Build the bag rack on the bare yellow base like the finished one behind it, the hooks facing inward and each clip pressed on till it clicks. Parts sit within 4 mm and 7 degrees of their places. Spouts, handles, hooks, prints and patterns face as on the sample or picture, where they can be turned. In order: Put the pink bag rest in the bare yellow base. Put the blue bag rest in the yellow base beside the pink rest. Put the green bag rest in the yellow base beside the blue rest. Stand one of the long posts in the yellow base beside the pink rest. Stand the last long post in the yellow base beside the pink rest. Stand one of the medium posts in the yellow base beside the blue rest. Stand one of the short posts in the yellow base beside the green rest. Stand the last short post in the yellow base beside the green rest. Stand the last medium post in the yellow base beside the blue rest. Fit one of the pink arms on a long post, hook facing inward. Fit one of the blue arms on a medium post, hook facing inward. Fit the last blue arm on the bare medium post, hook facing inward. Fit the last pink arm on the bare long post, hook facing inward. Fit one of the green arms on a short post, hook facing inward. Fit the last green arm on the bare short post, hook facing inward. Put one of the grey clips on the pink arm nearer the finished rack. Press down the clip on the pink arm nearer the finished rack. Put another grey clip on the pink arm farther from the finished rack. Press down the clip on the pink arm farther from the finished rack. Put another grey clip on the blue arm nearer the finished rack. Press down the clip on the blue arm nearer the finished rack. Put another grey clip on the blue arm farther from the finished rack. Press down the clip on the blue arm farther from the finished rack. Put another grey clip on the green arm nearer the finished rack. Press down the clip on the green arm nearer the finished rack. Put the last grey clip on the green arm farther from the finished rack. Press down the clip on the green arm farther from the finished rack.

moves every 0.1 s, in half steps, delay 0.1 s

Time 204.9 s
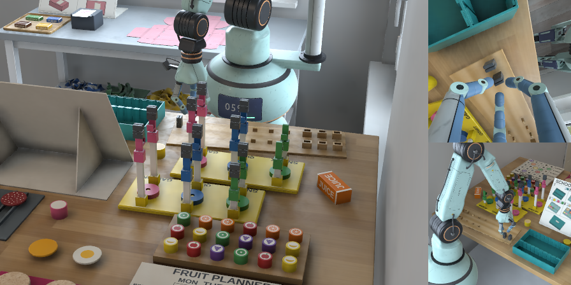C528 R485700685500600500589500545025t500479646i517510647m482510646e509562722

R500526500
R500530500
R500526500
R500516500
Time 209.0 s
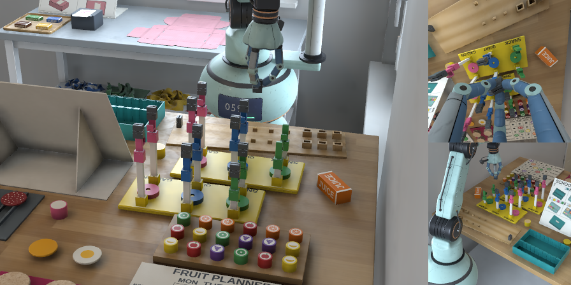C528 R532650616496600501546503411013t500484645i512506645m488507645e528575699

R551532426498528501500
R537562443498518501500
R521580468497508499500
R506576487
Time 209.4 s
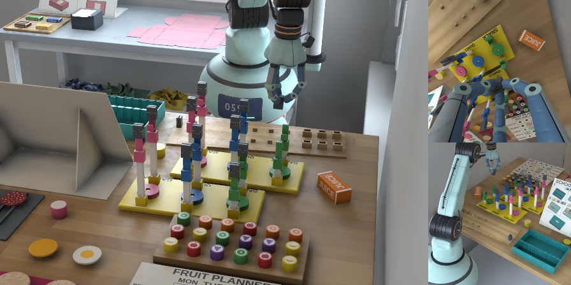C528 R541657603496600502529503404013t500484645i512506645m488507645e533586688

R501556497m509493495
R500534500500500500500
R500514500
hold
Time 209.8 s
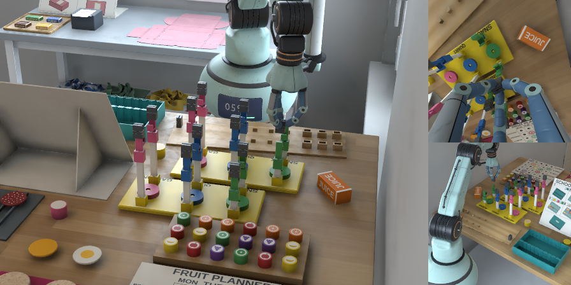C528 R542670601497600502528503404013t500484645i511506645m488507645e533590685

hold
hold
R500512500498500501500
R501524502496500499500
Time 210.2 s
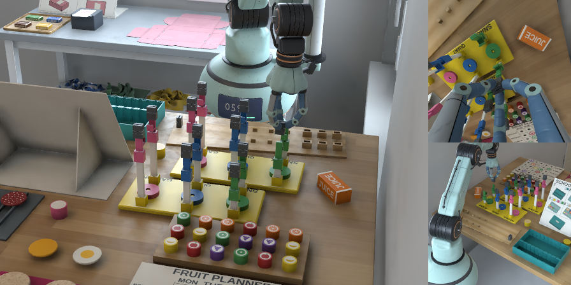C528 R542670601497600502528502404013t500484645i511506645m487507645e533590685

R501526502
R498518501
R498514501
R500512500
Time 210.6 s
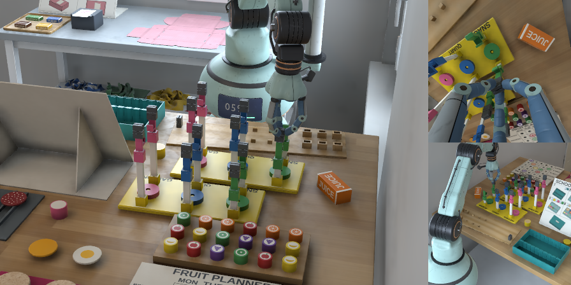C528 R542676601497600500528501404013t500484645i511506645m487507646e533590685

R500514500
R500516500
R500510500
R500504500
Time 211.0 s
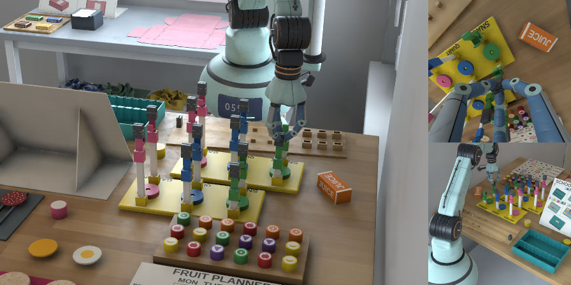C528 R542678601497600500528501404013t500484645i511506645m487507646e533590684

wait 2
Rt500504499i496497498m505496498
Rt500501500i499500500m501500500
Rt500498500i502501500m498501500
R500500500t500497500i503502500m497502500
hold
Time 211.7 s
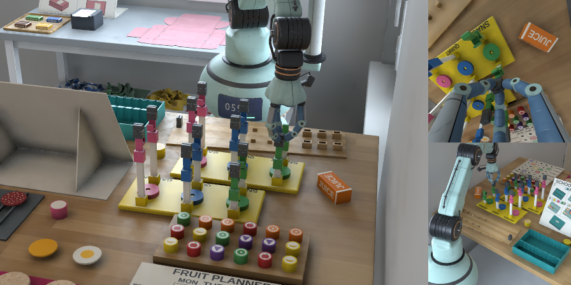C528 R542678601497600500528501404016t500483646i513507646m486508646e533591684

hold
Ri503502500m498501500
Rt500499500i503502501
Rm498501500
Ri502501501
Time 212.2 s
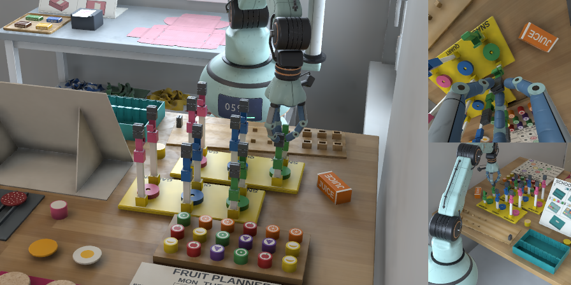C528 R542678601497600500528501404022t500481646i516509646m483510646e533591684

R500496500t500499501
R500486500
R500478500
R500476500
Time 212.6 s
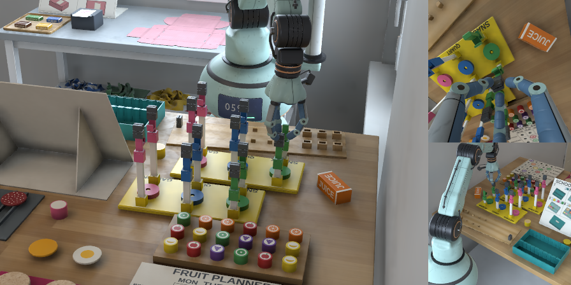C528 R542676601497600500528501404025t500479647i517510646m482510646e533590685

R500482500
hold
hold
hold
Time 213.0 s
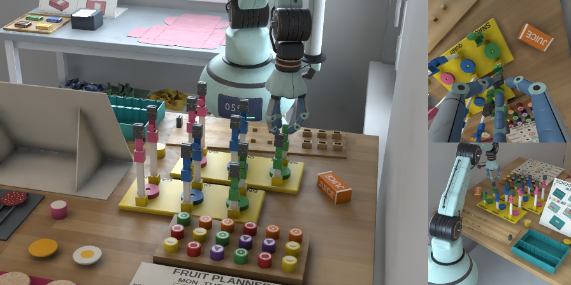C528 R542673601497600500528501404025t500479647i518510646m482510646e533589685

Rt500506499i496498500m503498500
R498500501
R496500501t500506500
Rt500504500i496497500m503498500
R498500501t500504500i496498500m503498500
